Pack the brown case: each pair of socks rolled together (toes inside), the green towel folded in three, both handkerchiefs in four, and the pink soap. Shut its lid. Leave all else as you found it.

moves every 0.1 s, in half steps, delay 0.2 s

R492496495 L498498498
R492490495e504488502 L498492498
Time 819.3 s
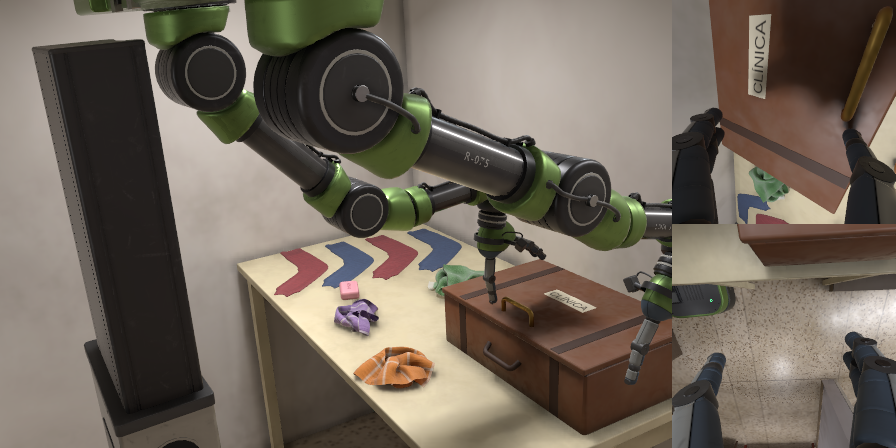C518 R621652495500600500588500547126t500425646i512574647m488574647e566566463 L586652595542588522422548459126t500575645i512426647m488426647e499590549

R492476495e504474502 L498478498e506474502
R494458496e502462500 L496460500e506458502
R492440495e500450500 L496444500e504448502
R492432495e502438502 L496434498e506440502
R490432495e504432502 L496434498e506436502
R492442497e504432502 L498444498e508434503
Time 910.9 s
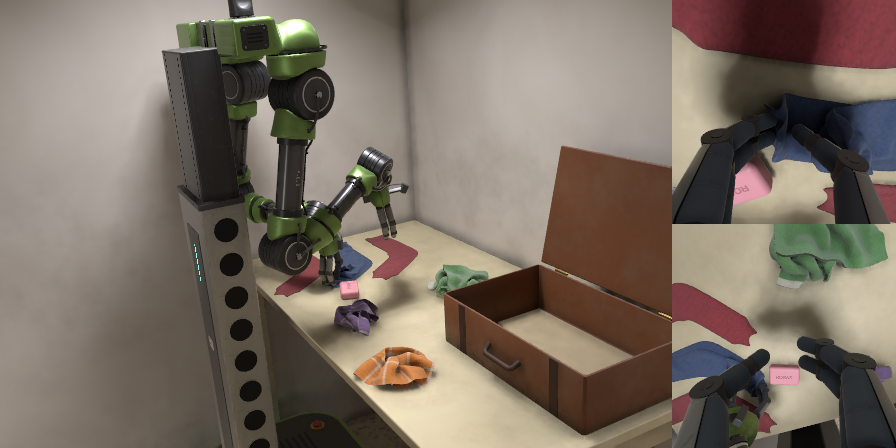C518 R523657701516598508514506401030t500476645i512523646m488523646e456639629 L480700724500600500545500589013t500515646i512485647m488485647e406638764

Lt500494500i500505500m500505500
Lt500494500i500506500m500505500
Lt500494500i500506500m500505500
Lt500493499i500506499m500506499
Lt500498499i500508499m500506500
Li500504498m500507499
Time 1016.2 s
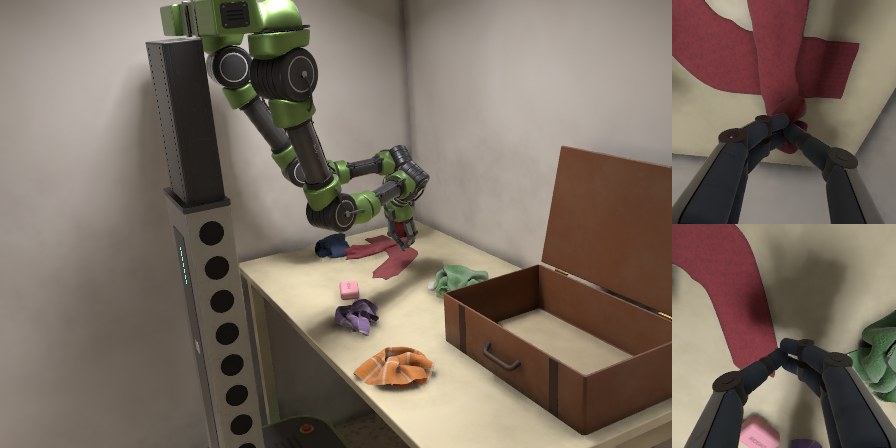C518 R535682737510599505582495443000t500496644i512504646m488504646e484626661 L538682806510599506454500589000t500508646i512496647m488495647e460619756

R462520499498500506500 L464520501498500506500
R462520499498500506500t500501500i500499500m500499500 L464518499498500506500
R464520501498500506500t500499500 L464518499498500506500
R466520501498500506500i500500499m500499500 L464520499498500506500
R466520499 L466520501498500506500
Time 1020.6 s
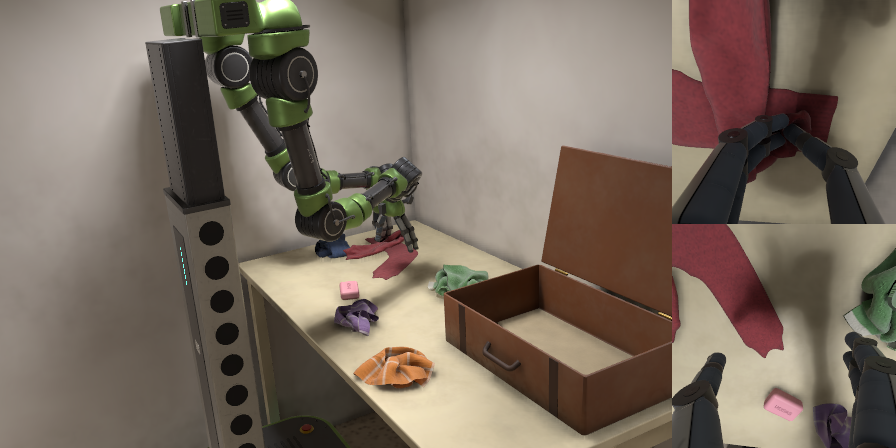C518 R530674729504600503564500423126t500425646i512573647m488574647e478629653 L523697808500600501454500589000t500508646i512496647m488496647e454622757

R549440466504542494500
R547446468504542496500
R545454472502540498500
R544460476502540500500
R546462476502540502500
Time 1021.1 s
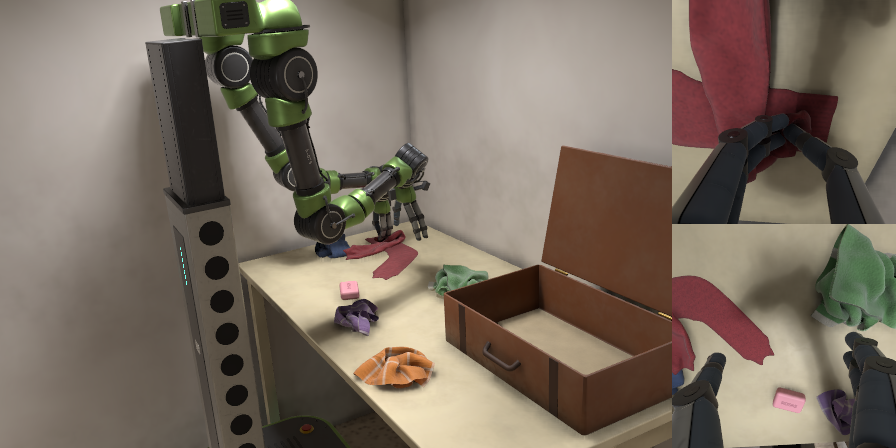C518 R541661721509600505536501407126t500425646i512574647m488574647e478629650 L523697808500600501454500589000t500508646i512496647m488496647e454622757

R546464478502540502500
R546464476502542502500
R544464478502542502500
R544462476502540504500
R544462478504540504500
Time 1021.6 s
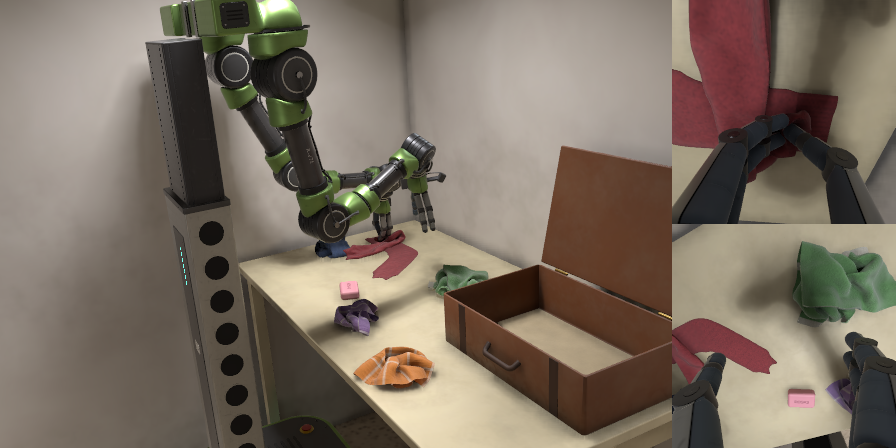C518 R550654717508600504511503401126t500425646i512574647m488574647e480628651 L523697808500600501454500589000t500508646i512496647m488496647e454622757

R544462478502540502500
R544464478502542502500
R542466477502538502500
R530474482502528502500
hold
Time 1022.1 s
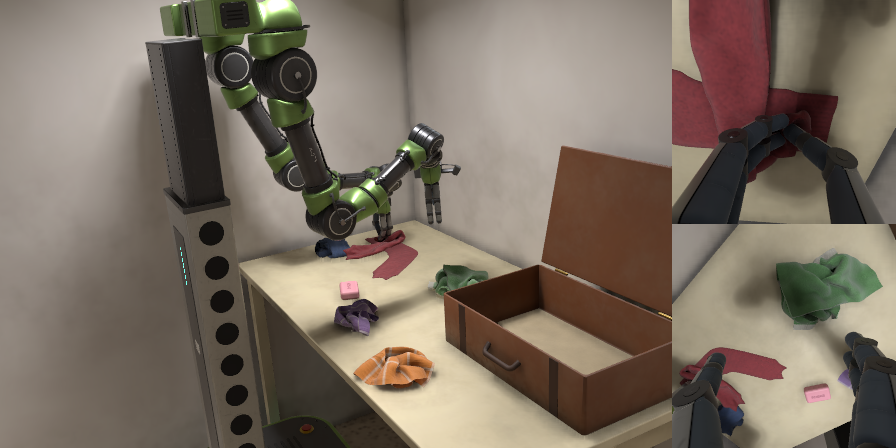C518 R559647713507600503482504402126t500425646i512574647m488574647e485627652 L523697808500600501454500589000t500508646i512496647m488496647e454622757

hold
hold
hold
L504476498500500498500
L508452499500500496500
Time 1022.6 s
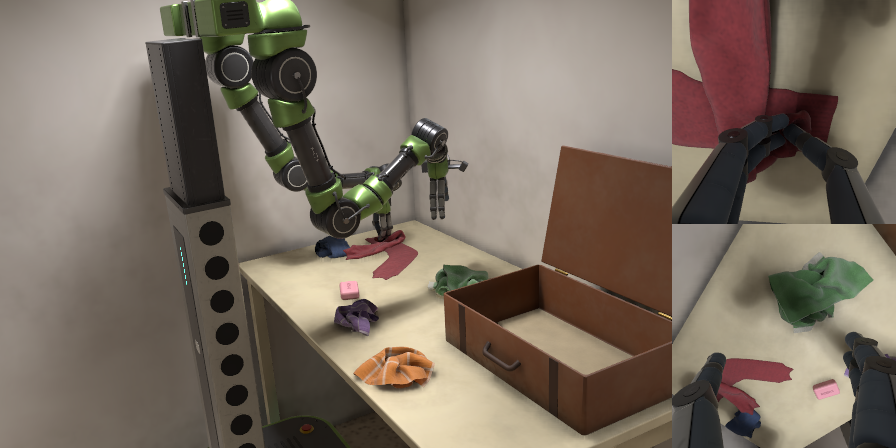C518 R563644711506600503470505405126t500425646i512574647m488574647e487627653 L523697808500600501454500589000t500508646i512496647m488496647e454622757

L512432497502500494500
L512424497503500492500
L514422497505500492500
L514420495505500492500
L509418491505502492500
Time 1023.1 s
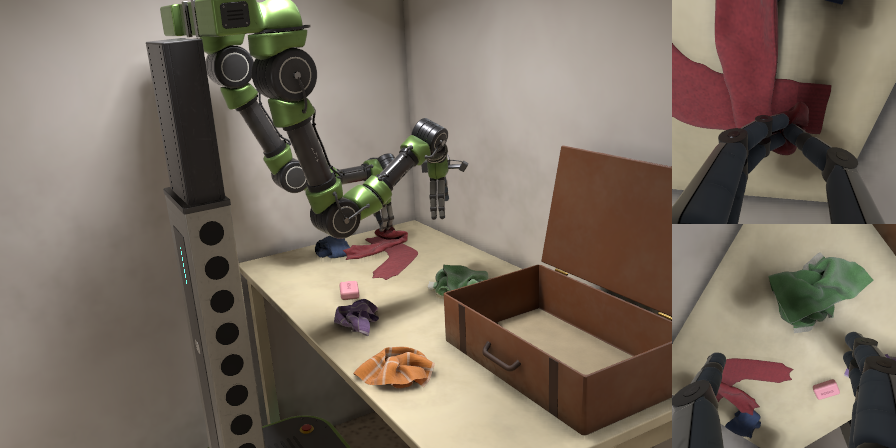C518 R563644711506600503470505405126t500425646i512574647m488574647e487627653 L526686808504600502454500589000t500508646i512496647m488496647e452623756

L503416484505504490500
L498414480505506490500
L494414475507506491500
L494414475507506491500
L494414475507506489500
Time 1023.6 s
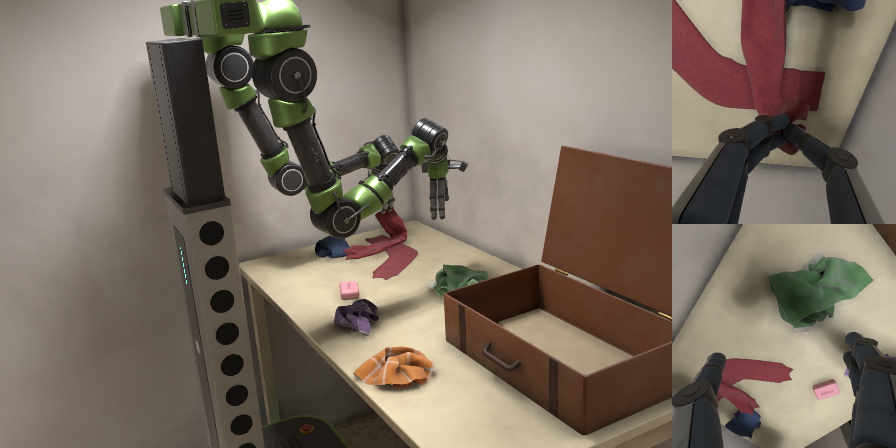C518 R563644711506600503470505405126t500425646i512574647m488574647e487627653 L527669805510599506456499590000t500508646i512496647m488496647e449624753

L496414478505506488500
L494414477505506488500
L494414477507506491500
L494414475507506491500
L494418473507506491500
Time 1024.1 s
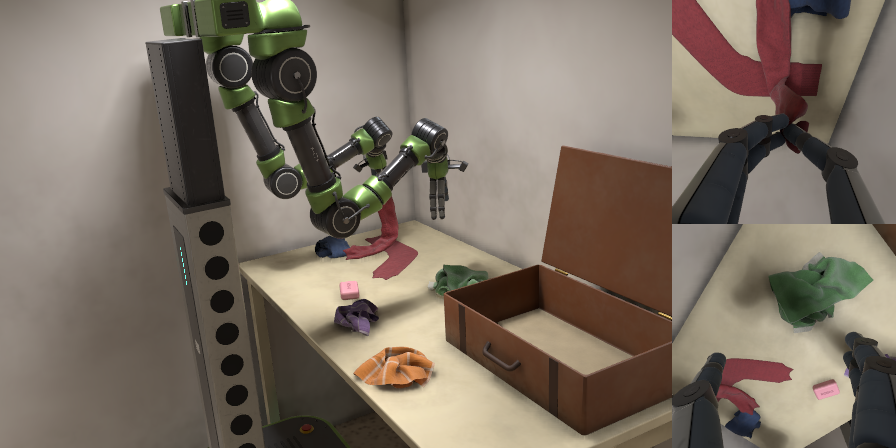C518 R563644711506600503470505405126t500425646i512574647m488574647e487627653 L526651800519598510460498592000t500508646i512496647m488496647e446626751

L492424471507506489500
L493430469507506489500
L491432467509506487500
L491434467509506489500
L491434469509506489500
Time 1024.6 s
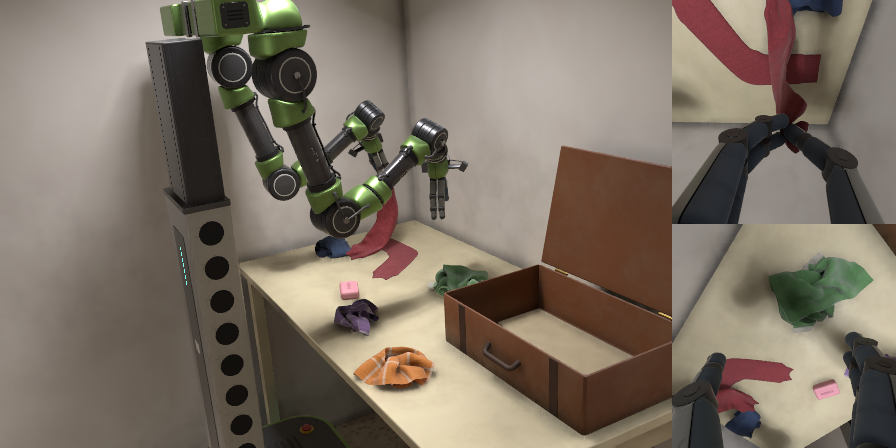C518 R563644711506600503470505405126t500425646i512574647m488574647e487627653 L525636795527595514464496593000t500508646i512496647m488496647e445626749

L493432469507506489500
L493432469507506487500
L493432469509506487500
L493436465509506487500
L502450452505506488500
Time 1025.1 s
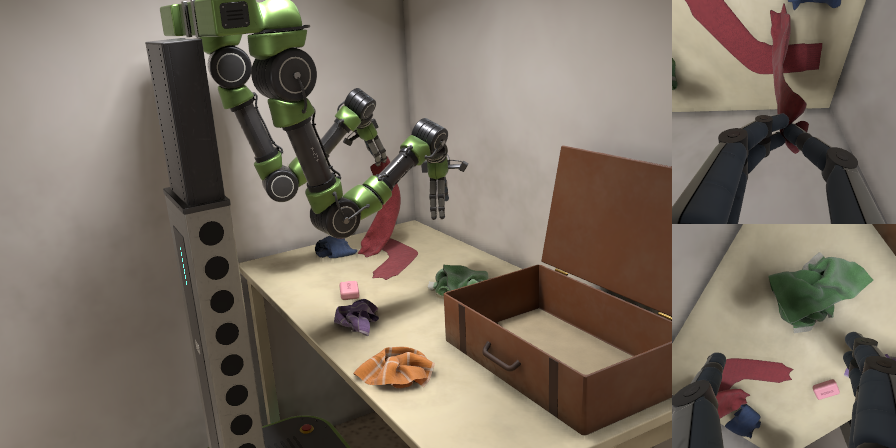C518 R563644711506600503470505405126t500425646i512574647m488574647e487627653 L524622789535592518467494594000t500508646i512496647m488496647e445626747

L511466437501506488500
L520478423499508490500
L523484420499508490500
L525486418499508490500
L525488418499508488500
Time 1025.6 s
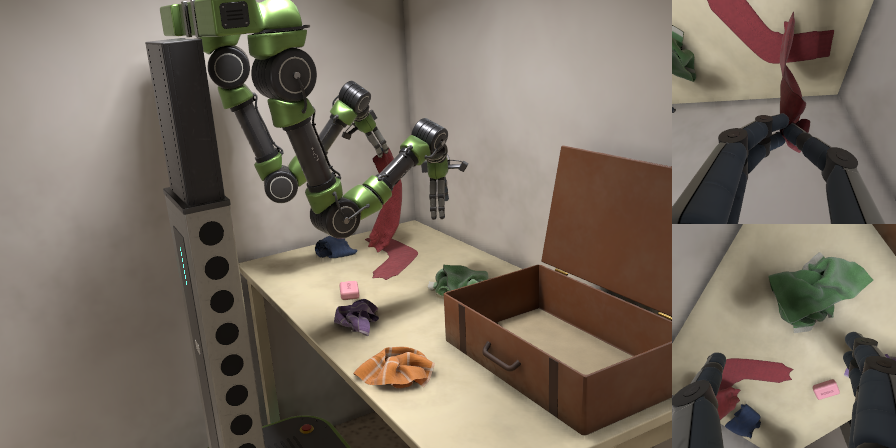C518 R563644711506600503470505405126t500425646i512574647m488574647e487627653 L527615778543588519471494595000t500508646i512496647m488496647e445626744

R498498500 L525488418499508488500
L525488418497508488500
L525488418497508488500
L523488422497508490500
L515490443499506492500
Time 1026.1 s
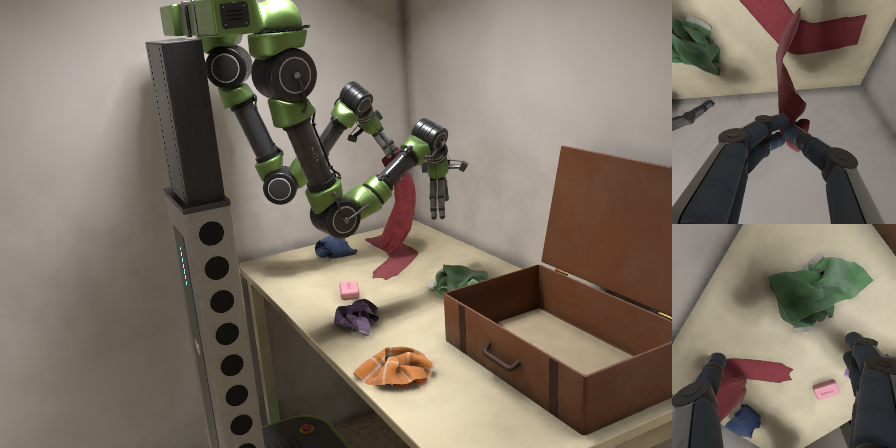C518 R563644711506600503470505405126t500425646i512574647m488574647e487627653 L533612760551584515476497597000t500508646i512496647m488496647e447626739

hold
hold
hold
hold
hold
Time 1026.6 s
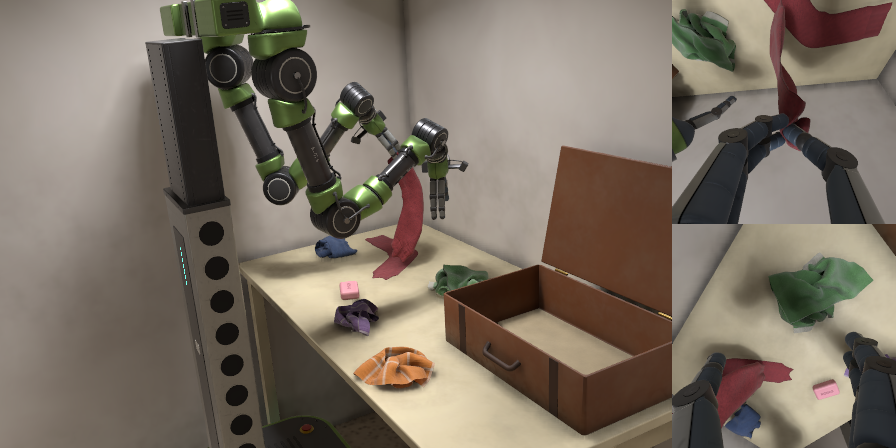C518 R563644711506600503470505405126t500425646i512574647m488574647e487627653 L535611753554583514478498598000t500508646i512496647m488496647e447626737

hold
hold
hold
L498500500
hold
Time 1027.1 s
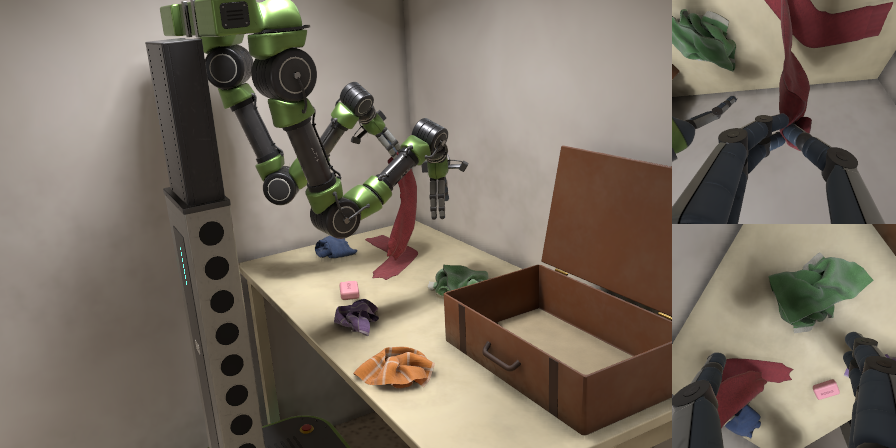C518 R563644711506600503470505405126t500425646i512574647m488574647e487627653 L535611753555583514478498598000t500508646i512496647m488496647e447626737

hold
hold
hold
hold
hold
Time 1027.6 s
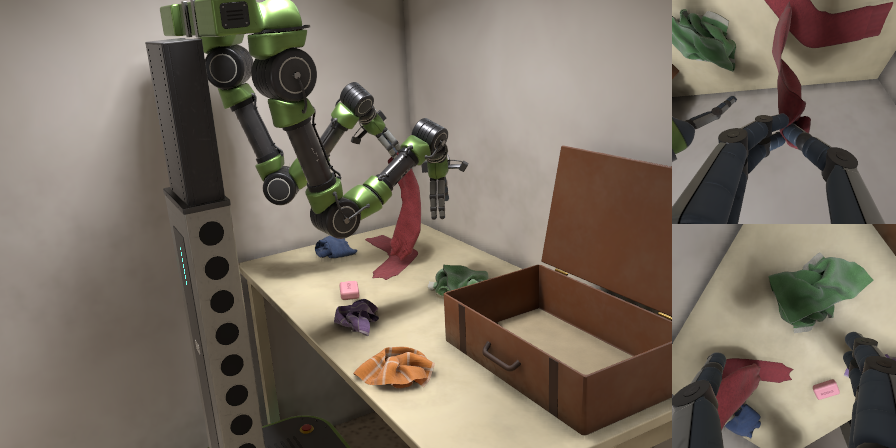C518 R563644711506600503470505405126t500425646i512574647m488574647e487627653 L536612753554583514478498598000t500508646i512496647m488496647e447626737

hold
hold
hold
hold
hold
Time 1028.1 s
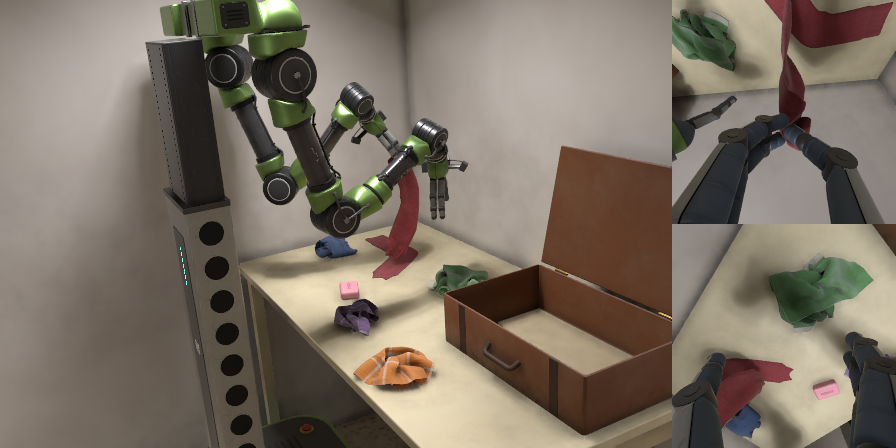C518 R563644711506600503470505405126t500425646i512574647m488574647e487627653 L535612753554583514478498598000t500508646i512496647m488496647e447626737

hold
hold
hold
hold
hold
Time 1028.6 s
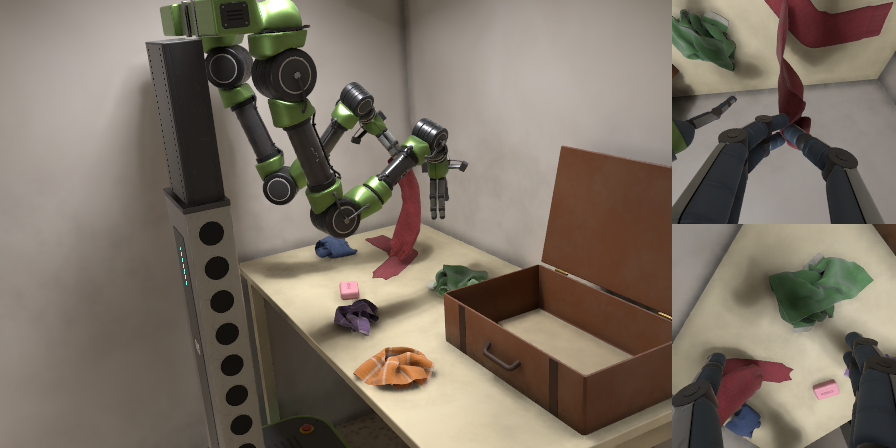C518 R563644711506600503470505405126t500425646i512574647m488574647e487627653 L535612753554583514478498598000t500508646i512496647m488496647e447626737

hold
hold
hold
hold
hold
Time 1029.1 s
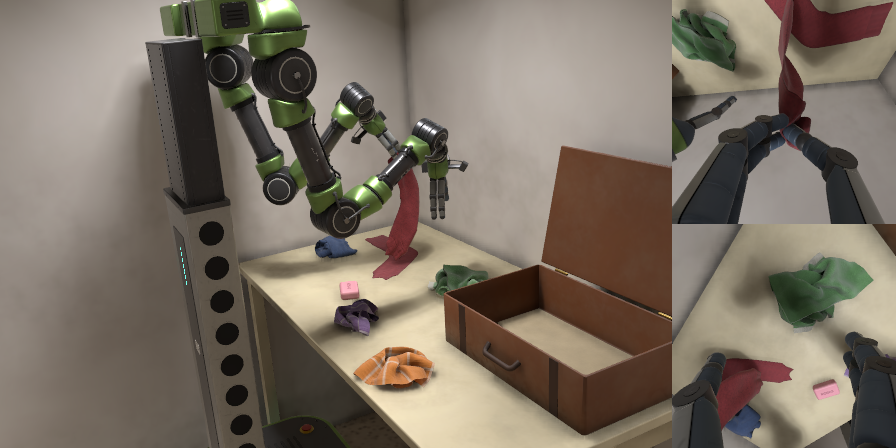C518 R563644711506600503470505405126t500425646i512574647m488574647e487627653 L535612753554583514478498598000t500508646i512496647m488496647e447626737

hold
hold
hold
hold
hold
